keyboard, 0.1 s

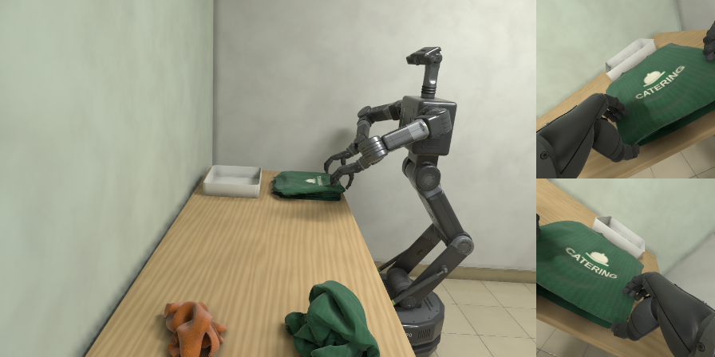R 392 600 2145, -21 97 -9, -98 -21 5, 58, tips 15 11 124, 21 83 126, 4 83 125, -13 84 122, -28 86 109. L 390 599 1919, -20 97 11, 98 21 -4, 58, tips 15 -10 125, 21 -84 125, 4 -84 125, -12 -84 122, -28 -85 110. Base. Camera 678, 1 29 96, 100 -5 0

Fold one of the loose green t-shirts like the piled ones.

R> f4 L> f4 x1
